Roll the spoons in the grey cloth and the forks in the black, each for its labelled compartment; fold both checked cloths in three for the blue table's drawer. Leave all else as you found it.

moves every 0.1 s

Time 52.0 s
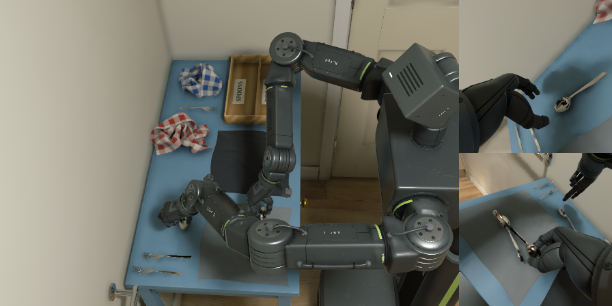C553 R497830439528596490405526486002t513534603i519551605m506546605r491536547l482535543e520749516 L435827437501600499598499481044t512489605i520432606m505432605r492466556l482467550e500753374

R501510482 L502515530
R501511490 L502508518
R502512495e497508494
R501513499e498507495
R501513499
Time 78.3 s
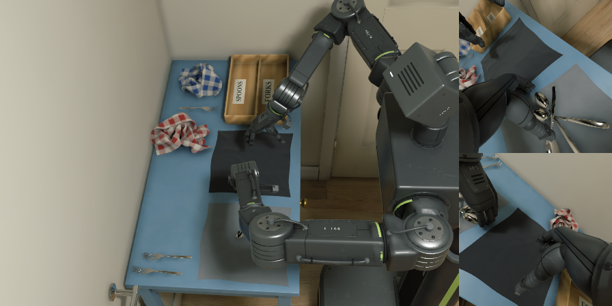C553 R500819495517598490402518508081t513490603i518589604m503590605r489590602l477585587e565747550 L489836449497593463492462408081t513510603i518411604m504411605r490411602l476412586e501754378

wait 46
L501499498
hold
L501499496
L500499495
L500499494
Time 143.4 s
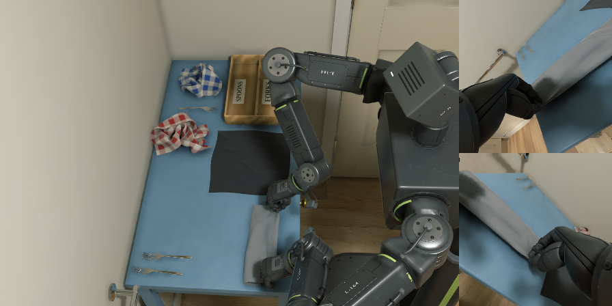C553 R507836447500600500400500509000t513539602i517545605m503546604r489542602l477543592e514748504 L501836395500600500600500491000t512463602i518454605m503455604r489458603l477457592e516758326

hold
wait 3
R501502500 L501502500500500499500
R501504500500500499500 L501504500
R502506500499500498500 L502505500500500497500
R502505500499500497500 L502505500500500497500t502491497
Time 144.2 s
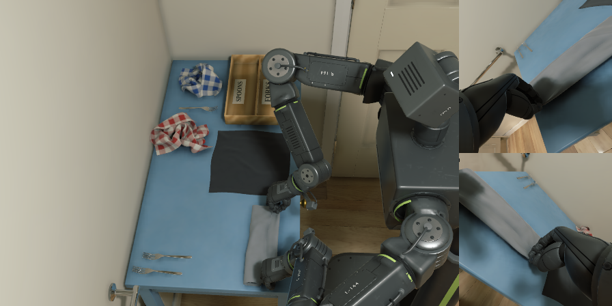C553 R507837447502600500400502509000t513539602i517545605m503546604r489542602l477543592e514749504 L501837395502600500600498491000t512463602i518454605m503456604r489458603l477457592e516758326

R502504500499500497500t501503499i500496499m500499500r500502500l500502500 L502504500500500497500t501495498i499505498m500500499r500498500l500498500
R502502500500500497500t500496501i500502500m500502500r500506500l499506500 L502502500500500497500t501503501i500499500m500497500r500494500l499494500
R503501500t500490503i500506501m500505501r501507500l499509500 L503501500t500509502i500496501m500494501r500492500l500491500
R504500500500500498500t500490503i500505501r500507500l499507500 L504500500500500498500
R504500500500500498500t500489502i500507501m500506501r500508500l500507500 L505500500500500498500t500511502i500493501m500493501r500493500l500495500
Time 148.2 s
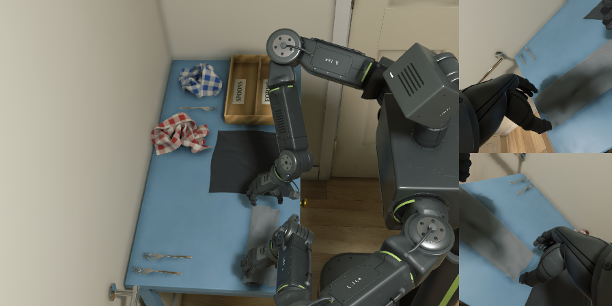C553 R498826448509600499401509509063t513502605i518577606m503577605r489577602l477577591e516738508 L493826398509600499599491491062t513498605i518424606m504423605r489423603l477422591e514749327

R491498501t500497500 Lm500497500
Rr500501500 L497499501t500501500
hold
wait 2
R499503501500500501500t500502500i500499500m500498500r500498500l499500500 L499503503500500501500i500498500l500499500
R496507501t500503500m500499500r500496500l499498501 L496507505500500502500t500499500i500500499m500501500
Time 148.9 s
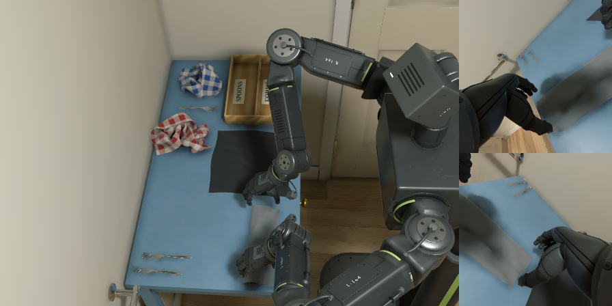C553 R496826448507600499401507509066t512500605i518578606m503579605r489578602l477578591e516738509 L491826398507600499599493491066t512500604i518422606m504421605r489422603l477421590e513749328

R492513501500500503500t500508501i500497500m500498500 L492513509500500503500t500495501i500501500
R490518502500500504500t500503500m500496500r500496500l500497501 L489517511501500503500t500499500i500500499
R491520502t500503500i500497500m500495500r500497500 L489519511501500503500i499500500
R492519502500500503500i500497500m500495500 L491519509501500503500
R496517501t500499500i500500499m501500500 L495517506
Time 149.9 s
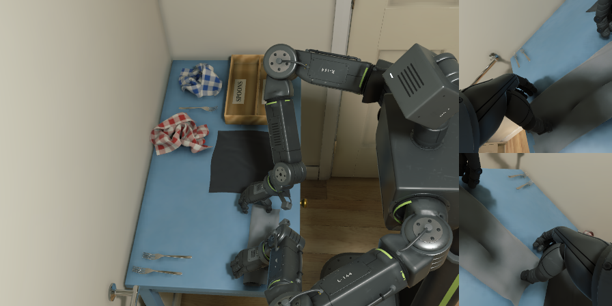C553 R491839448502600500400502509051t513508605i518572606m503571605r489573602l477574592e515749506 L486839403502600500600498491064t512499605i517423605m504422605r489422603l477420590e510757335

R501507500t500498500i500500499m500501500 L501508500e499504503
R501505500l500501500 L501505500e500505502
Ri500501500
Rt500498499
Rl500501499
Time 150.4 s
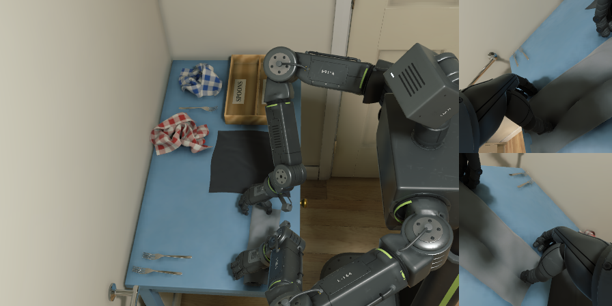C553 R491841448502600500400502509052t513507605i518572605m503572605r489573602l477575592e515750506 L486841403501600500600499491064t512499605i517423605m503422605r489422603l477420590e510759335

R501502501
hold
hold
Rt500503500i500499500m500499500r500495500l500497499 Lt500498500i500501500m500501500r500504500l500503501
Rt500510500i500496500m500498500r500494500l500495499 Lt500492500i500504500m500503500r500507500l500506502
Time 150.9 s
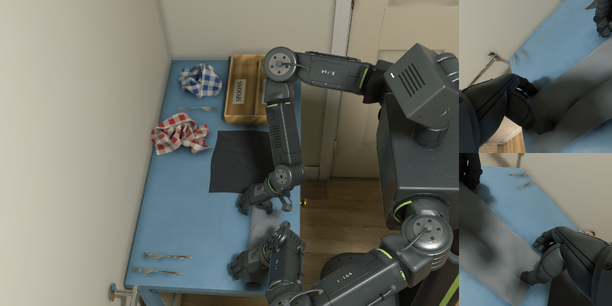C553 R491841448501600500400501509052t513507604i518572605m503571605r489570602l478571592e515750506 L486841403501600500600499491063t512498605i517423605m503422605r489423603l477422590e510759335

Rt501516499i500492500m500496500 Lt501485500i500508500m500505500
Rt500500501i500498500m500499500r500502500l499503500 Lt501481499i500511500m500507500r500505500l500505501
Rt500499500i500499500r501500500l499501500 Lt501487499i500510500m500508500r500505500l500505500
Rt499493501i500497500m500498501r500501500l500501500 Lt500508500i501499500m500502501r500498500l500499500
Rt500494500m500498500 Ll500499500
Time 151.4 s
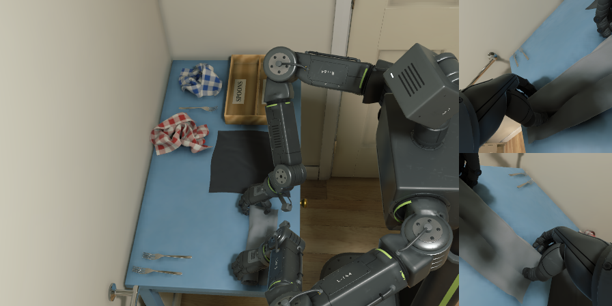C553 R491841448501600499400501509045t513513605i518570605m503570605r490568602l477570592e515750506 L486841403501600500600499491044t513486605i517430605m504429605r489429603l477427592e510759335

Rt500494500i500496500 Lt499512500l500498500
Ri500497500m500498500 Li500497500m500498500l500499500
Lm500497501
Rt500501500i500499500r500496500l500497500 Lt500496500i500502500m500501500r500505499l500505500
Rt500508500i500497500m500499500r500495500l500495500 Lt500489500i500506500m500503500r500507500l500507500
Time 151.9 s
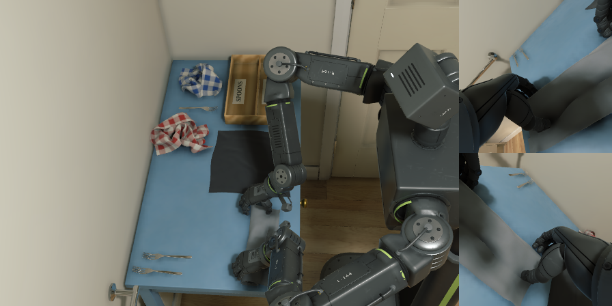C553 R491841448501600499400501509047t513509604i518569605m503568605r489567602l477568592e515750506 L486841403501600500600499491052t513493604i518428605m504429605r489429602l477429592e510759335

Rt501514499i500493500m500497500 Lt501483499i500510500m500504500
Rt501520497i500490499m500495499r500497500 Lt501485499m500505500r500505500l500503499
Rt501517496i500489498m500494499r500497500l500497500 Lt500492499i500509500m500505500r500505500l500504500
Rt499492501i500499500m500500501r500503500l500503500 Lt500498500m500505500r500506500l500506500
Rt499488502i500501501m500500501r500502500l500502500 Lt500502500m500503500l500504500
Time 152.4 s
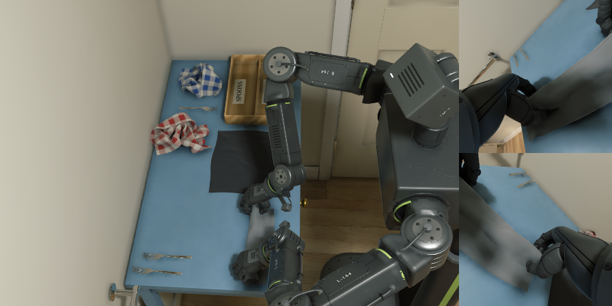C553 R491841448501600499400501509027t513523603i518561604m503563604r489564602l477565592e515750506 L486841403501600500600499491030t513478604i518434605m504436605r489438602l477437592e510759335

R501501500m500501501r500502500l500502500 Lt500506501i500502500m500500501r500499500l500499500
Rt500493501i500503501 Lt499509501i500498500m500497501r500494500l500494500
Rt500495501 Lt499510501i500497500m500496500r500493500
Rm500501501 Lm500496500l500495500
Rt500496500i500504500m500501500 Lm500496500
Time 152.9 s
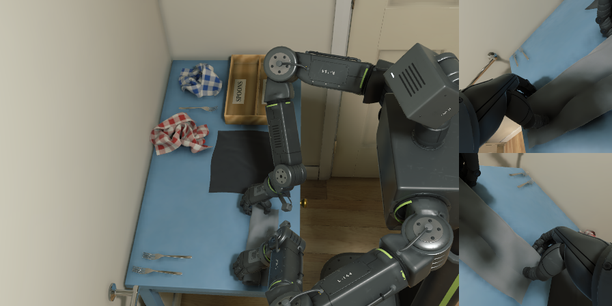C553 R491841448502600499400502509036t512514605i518562605m503564605r489565602l477566592e515750506 L486841403501600500600499491043t512489605i518434605m504433605r489432602l477431592e510759335

Li500497500m500497500
hold
Rt501503500i500499500m500499500r500495500l500495500 Lt501496499i500501500m500500501r500505500l500505500
Rt501511499i500495500m500497500r500493500l500493500 Lt501488499i500505500m500503500r500506500l500506500
Rt502518497i500491499m500496499 Lt501482497i499509499m500505500
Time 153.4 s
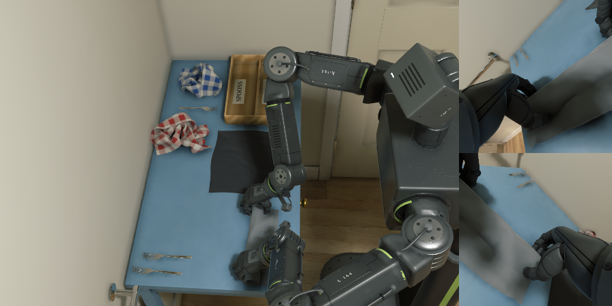C553 R491841448502600499400502509032t513518604i518562605m503562605r489560602l477561592e515750506 L486841403501600500600499491036t513483604i518435605m504433605r489436602l477435592e510759335

Rt502519496i500490498m500495499 Lt501483497i499510499m500506499r500504500l500503500
Rt501514496i500490498m500495499r500497500l500497500 Lt501486496i500510498m500507499r500504500l500504500
Rt500507499i500493499m500495500r500496500l500496500 Lt500495499i500506500r500506500l500506500
Rt499499501i500498500r500495500l500495500 Lt500501501i500502500m500503500
Rt499498501i500499500r500496500 Lt499504502
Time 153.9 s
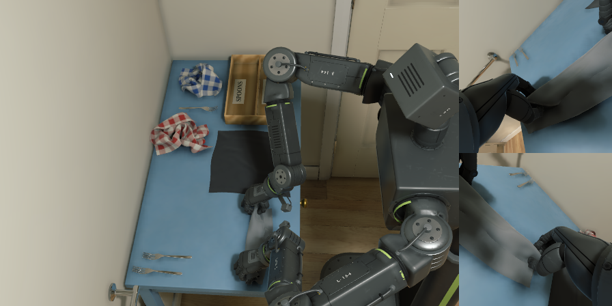C553 R491841448502600499400502509009t514533601i518552604m503556604r489554602l477555592e515750506 L486841403502600500600498491015t514470602i517445604m504440604r489443602l477442592e510759335

Rt499497502i500499501m500498501r500496500l500496500 Lt499507502i500498501m500500501r500499500l500499500
Rt500499500i500498500 Lt499507502i500497501m500498501r500499500l500499500
Rm500498500r500498500 Lt500501501i500499501m500499501r500502500l500502500
Rt500499500m500498500r500498500l500498500 Lt501494499i500502500m500501500
Rt500497501i500500501m500499500 Lt501494499i500501500
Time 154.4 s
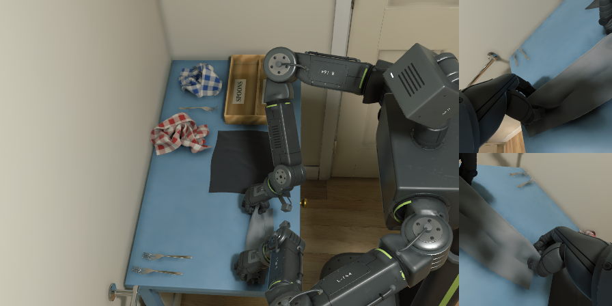C553 R491841448502600500400502509008t513531602i518551604m503554604r489550602l477552592e515750506 L486841403502600500600498491017t513472603i517445605m504441605r489445603l476443592e510759335

Rt500502500i500498500m500498500 Lt501491497i500504499m500503499r500502500l500502500
Rt501508498i500495499m500497500 Lt501488496i500507498m500504499
Rt501511497i500494498m500496499r500499500l500499500 Lr500502500
Rr500498500 Li500505499m500503500l501501500
Rt500507497i499494498m500497499l500498500 Li500504499r500502500l501502500
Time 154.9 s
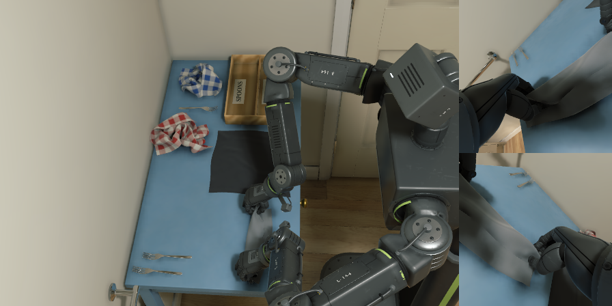C553 R491841448502600499400502509002t514536601i518549604m503550604r489548602l477550592e515750506 L486842403502600500600498491003t514462600i517449604m504445604r489447602l477445592e510759335

Rt500507497r500498500 Lt500495498m500502500
Ri499493498l500498500 Li500505499m500502500r500502500l500502500
hold
Rt501508497m500498500r500499500 Lt500494498i500506499m500502500l500502500
Ri500493498 Lr500501500
Rr500499500l500499500 L501501500r500502500
Rt501509497i500492498m500497499r500499500 Lt500493497i499507498m500502499l500501500
Ll500501500
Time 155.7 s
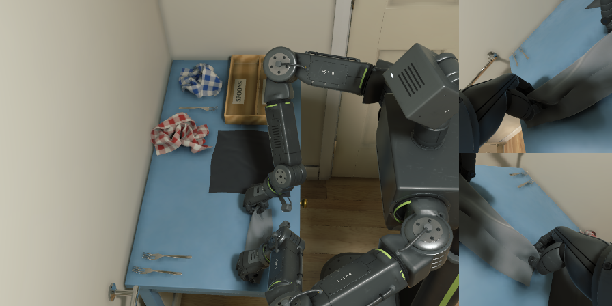C553 R491841448502600499400502509000t513536602i517548605m503549604r489546602l476547592e515750506 L486841403502600500600498491001t514462601i517450604m504448604r489451603l477449592e510759335

Rr500499500l501499500
Rt501510496i500491497m501497499r500498500 Li500507498
Rm501496499l500499500
Rl500499500 Lm500502500
Ri499491497 Lt501492497
R501501500l500499500 L501500500r500501500l500501500
R501500500t501511496 L501499500
R501498501 L501497500i500508498
R501495501 L501495500l500501500
R501493501i499490497m500496499r500499500 L501493500m500502499r500501500
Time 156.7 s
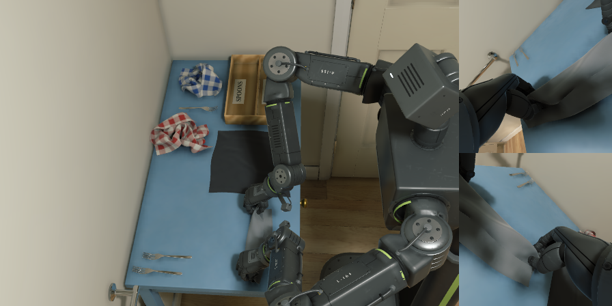C553 R491841448502600499400502509000t514536602i518549605m504548604r489544602l477545592e515750506 L486841403502600500600498491001t514462601i518450605m504448604r489452603l477450592e510758335

R502491500l500499500 L501491500t500491496
R502490500t501511495 L501490500
R501489500t501512495i500489496m500496498r500499500 L500488500m500502500
R500486500 L500486501
R499483500l500499500 L500483501i499509497
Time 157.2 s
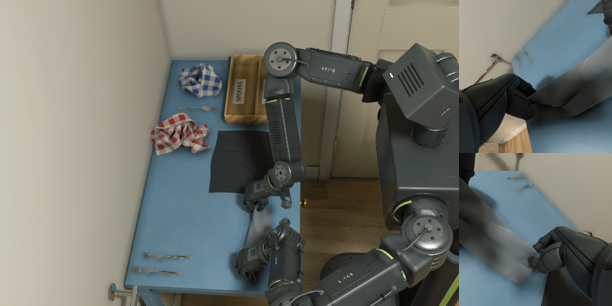C553 R491837448502600500400502509000t514535603i518548606m504547605r489542602l477544592e515747507 L486837403502600500600498491000t514462601i518450605m503449604r489453603l477451592e510756334

R499479500t501513495 L499480501l500501500
R498476501e502479501 L498476500m500502499r500501500e499484498
R498474501e503477501 L497474500e499482498
R497473501m500496499e504477502 L497472500e501480498
R497474501r500499500e505481504 L497473500m500502499
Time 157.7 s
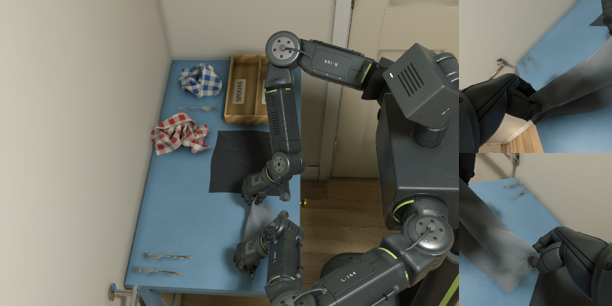C553 R490827448502600500400502509000t514536603i518548606m504547605r489542602l476543592e516738508 L485827403502600500600498491000t514462601i518450605m503449604r489453603l477452592e511750332

R497475501 L497475501
R498481500m500495498 L498481501
R499486500 L498486501
R499492500 L500492500
hold
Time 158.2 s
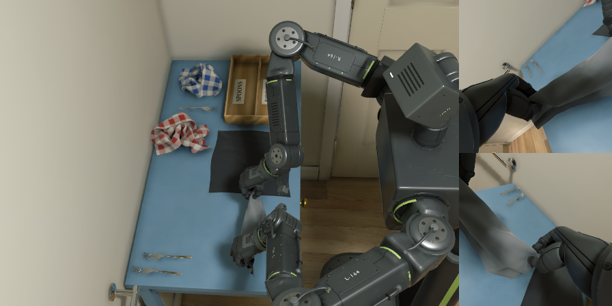C553 R489819449502600499400502509000t514535603i518548606m503547605r489541602l476543592e518733510 L484820403502600500600498491000t514462602i518450605m503449604r489453603l477452592e511745331

hold
Ri499488496
hold
Rl500499500
Rt500514494
